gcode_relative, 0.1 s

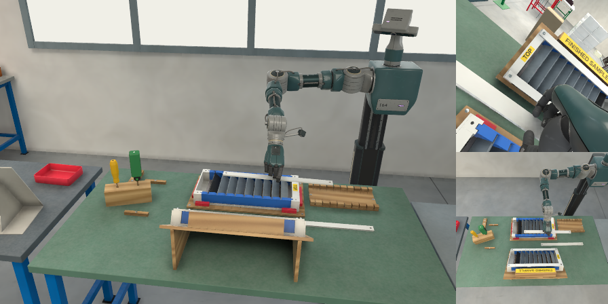R 516 -478 155, 0 0 -100, 100 2 0, 13, tips 18 27 107, 17 65 108, 7 44 66, -10 40 59, -21 38 54. Base. Camera 1883 -489 926, -89 -12 -43, -14 99 0

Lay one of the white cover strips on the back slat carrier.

G91 G1 X-5.0 Y-12.1 Z1.8 A0.0 B0.0 C0.0 S0.0
